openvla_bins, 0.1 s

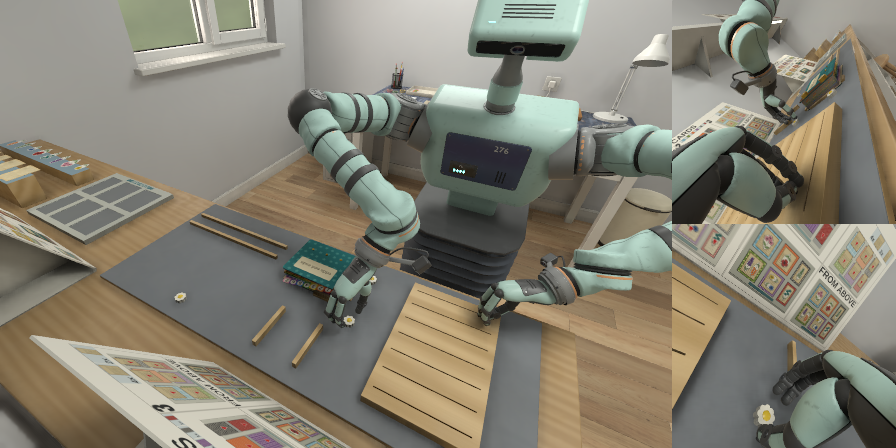R 25 168 605, -1 81 59, -82 33 -47, 30, tips 12 18 104, 20 61 105, 5 60 106. L 275 171 603, -42 76 49, 90 30 32, 0, tips 12 -38 100, 20 -40 104, 3 -36 103. Base. Camera 1345, 2 -81 -58

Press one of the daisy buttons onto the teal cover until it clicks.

128 131 130 128 128 128 97 128 128 128 128 128 128 128 128 128 128 128 128 128 128 128 0 128 128 128 128 128 128 128 128 128 128 128 128
